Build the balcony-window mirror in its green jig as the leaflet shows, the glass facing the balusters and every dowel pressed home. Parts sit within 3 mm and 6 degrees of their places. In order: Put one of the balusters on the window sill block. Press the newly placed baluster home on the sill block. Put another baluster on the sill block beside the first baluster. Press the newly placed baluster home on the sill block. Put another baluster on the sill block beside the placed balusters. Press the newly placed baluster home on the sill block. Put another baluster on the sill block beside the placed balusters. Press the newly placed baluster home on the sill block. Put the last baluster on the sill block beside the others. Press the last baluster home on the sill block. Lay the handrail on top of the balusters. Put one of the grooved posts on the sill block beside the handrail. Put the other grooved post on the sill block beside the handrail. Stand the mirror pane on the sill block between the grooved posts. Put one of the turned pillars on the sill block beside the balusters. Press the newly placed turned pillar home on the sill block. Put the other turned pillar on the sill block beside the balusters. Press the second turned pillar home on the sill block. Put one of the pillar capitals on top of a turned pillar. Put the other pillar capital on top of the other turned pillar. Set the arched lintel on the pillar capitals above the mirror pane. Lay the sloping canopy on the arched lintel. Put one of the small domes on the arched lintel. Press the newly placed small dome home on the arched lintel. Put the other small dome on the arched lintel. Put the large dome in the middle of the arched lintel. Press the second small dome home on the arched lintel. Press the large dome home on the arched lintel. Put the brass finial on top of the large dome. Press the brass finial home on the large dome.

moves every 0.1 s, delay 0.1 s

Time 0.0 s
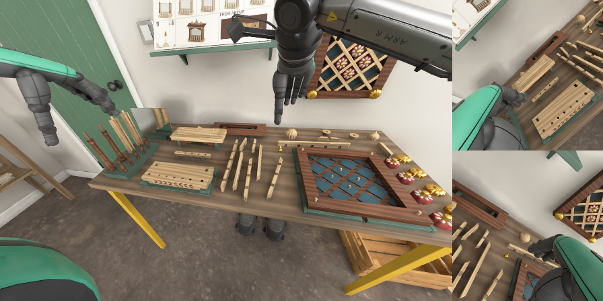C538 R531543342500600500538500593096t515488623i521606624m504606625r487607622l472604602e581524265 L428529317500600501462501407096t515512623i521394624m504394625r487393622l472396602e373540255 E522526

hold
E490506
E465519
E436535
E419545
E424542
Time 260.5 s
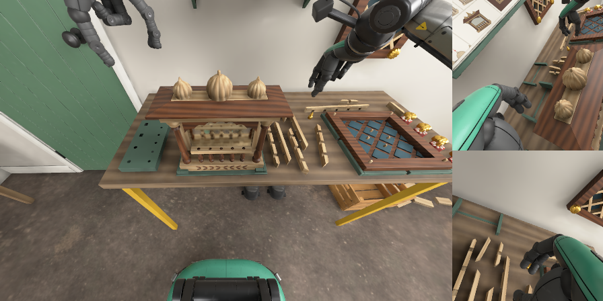C551 R565559354492600503535500594032t515524624i524571625m506571625r490540566l479539559e612539267 L458523325511599499437506422072t515497624i524410625m506409625r490459566l479461559e389537274 E500538

R523529524501519499500 L500500500
R523529524501519498500
R523529524501518498500
R523530524501518498500
R523529524501518498500
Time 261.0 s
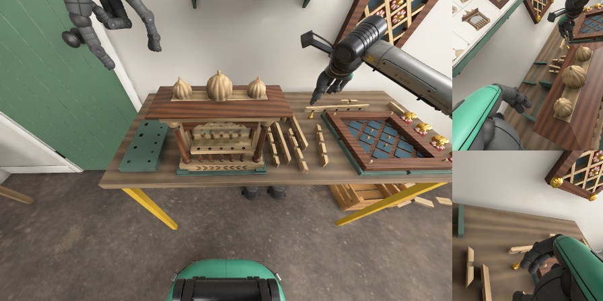C551 R578575367496600507564498577033t515523624i524571625m506571625r490540566l479539559e607543272 L458524325511599499437506422072t515497624i524410625m506409625r490459566l479461559e389537273 E500538

R521528523501518498500
R518524520501515499500
R515519516501512499500
R511513512501509499500
R506508508501506499500
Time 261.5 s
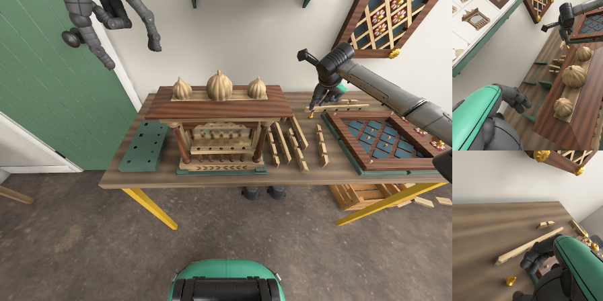C551 R590589378500600508584495554033t515523624i524571625m506571625r490540566l479539559e597547280 L458524325511599499437506422072t515497624i524410625m506409625r490459566l479461559e389537273 E500538

R503503503
R501500501500501500500
hold
hold
hold
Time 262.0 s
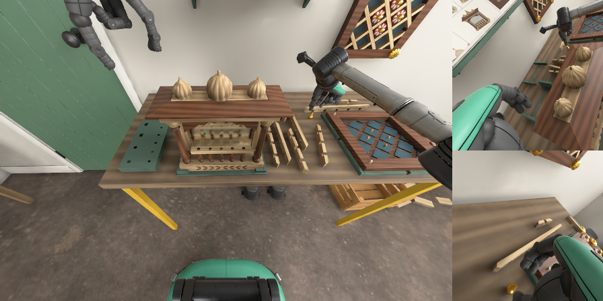C551 R591591380501600508586495551033t515523624i524571625m506571625r490540566l479539559e596547281 L458524325511599499437506422072t515497624i524410625m506409625r490459566l479461559e389537273 E500538

R500501499
R501508499
R501516498
R500521498
R500522499500500499500
R500518500
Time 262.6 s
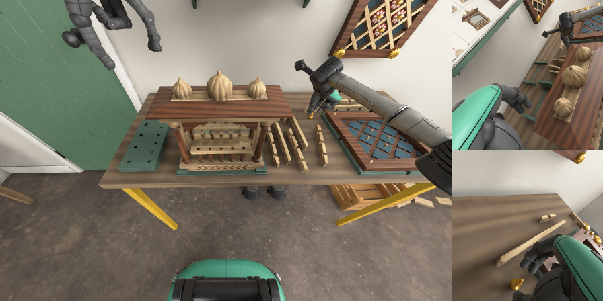C551 R591598379501600508586495551033t515523624i524571625m506571625r490540566l479539559e596549281 L458524325511599499437506422072t515497624i524410625m506409625r490459566l479461559e389537273 E500538

R500514500t500504500i500497500m500498500
R500508499t500506500i500495500m500496500
R500504499i500495500m500496500
Rt500505500i500495500m500496500
Rt500504500i500495500m500496500
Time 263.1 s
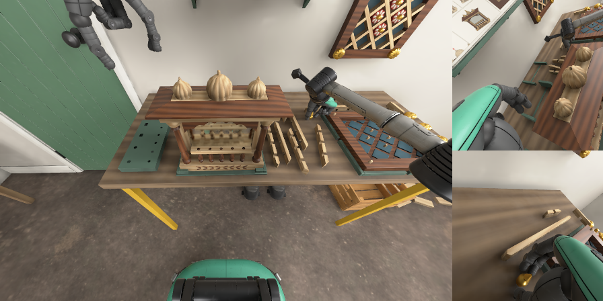C551 R591603379502600508586494551023t515528624i524566625m506567625r490540566l479539559e595552281 L458524325511599499437506422072t515497624i524410625m506409625r490459566l479461559e389537273 E500538

Rt500504500i500494500m500496500
Rt499504500i500494500m500496500
Rt499504500i500494500m500496500
Rt499500500i500499500m500496501
Rm500496500
